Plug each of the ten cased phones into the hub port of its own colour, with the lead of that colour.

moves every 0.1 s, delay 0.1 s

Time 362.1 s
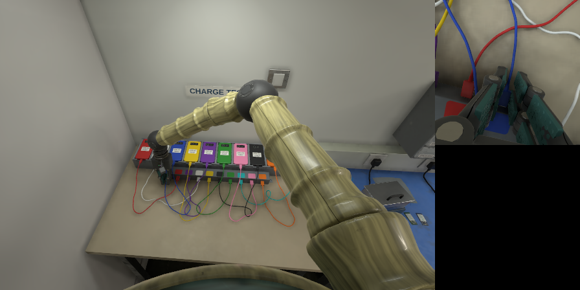C545 R438709404499599486400500508014e528582374

R502501522
R502501520
R501501511e501497501
R501501502504500500512
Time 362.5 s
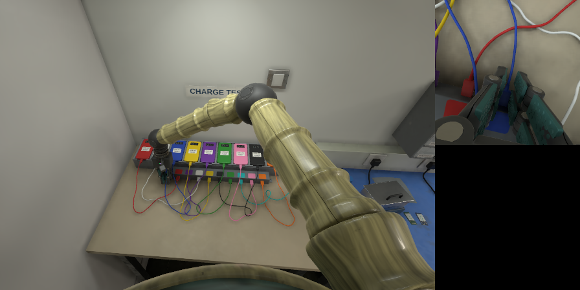C545 R438709405499599484400500508014e528583374

R501501500
hold
hold
R498500499
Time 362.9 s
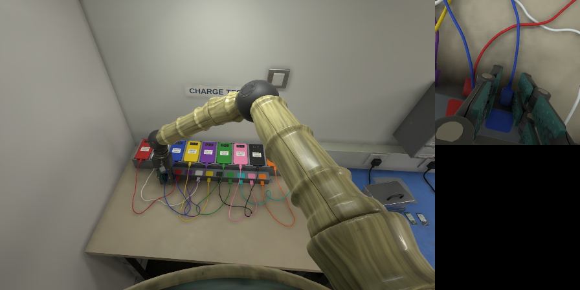C545 R439709404499599487400500508026e528581373

R498500499
hold
hold
hold
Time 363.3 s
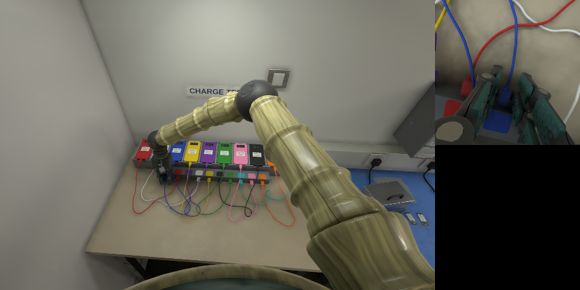C545 R438709404499599488400500508027e528581373

R501500500
R501496501
R500489500
R499478500
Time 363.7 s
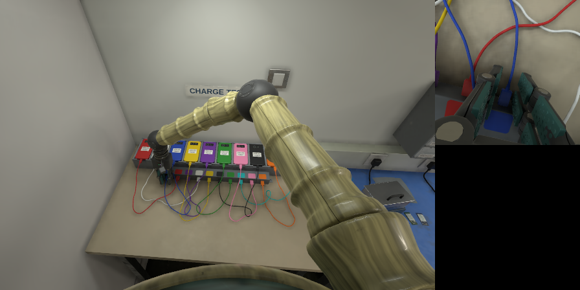C545 R439708404499599488400500508027e528580373

R499467500e508477501
R501460503e512474501
R504458508e511474501
R508464516e513481501
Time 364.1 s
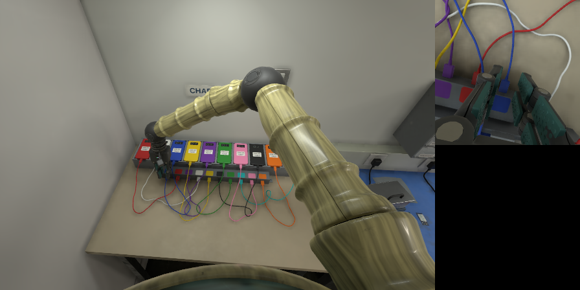C545 R439693405499599488400500508027e533568374

R514476524e514490501
R516487526e512500502
R514493521
R508497513
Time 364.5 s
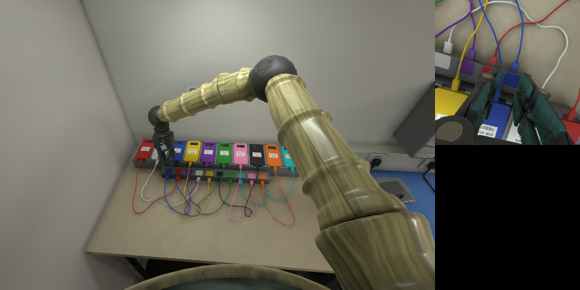C545 R445683415499599488400500508027e538566374

hold
R500500500
hold
hold
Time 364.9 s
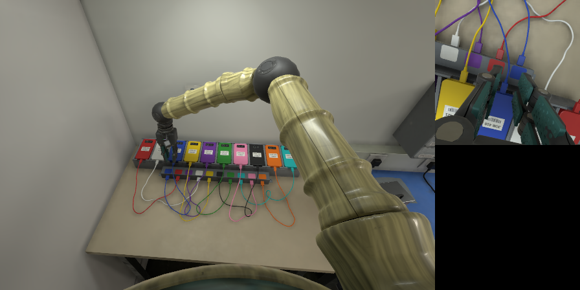C545 R446683417499599488400500508027e538566374

R501491500
R503481500
R511471501500501500500
R522465501e527475499
